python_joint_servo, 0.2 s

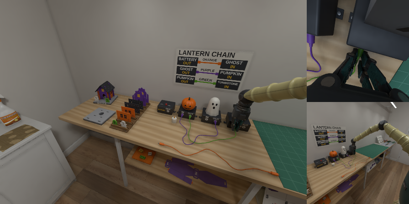R joints 127 33 16 78 -41 -56 24, 856 -464 45, 0 -1 -100, -26 -97 1, 12. Torso joints 598. Base. Camera 141 9 612, 86 10 -49, 12 -99 0
arm.servo_j([2.219, 0.575, 0.277, 1.370, -0.713, -0.975, 0.412])
arm.gripper.move(0.012)
torso.move(0.598)
base.move(0.000, 0.000, 0.000)

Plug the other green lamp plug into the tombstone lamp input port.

arm.servo_j([2.221, 0.575, 0.277, 1.372, -0.712, -0.975, 0.412])
arm.gripper.move(0.022)
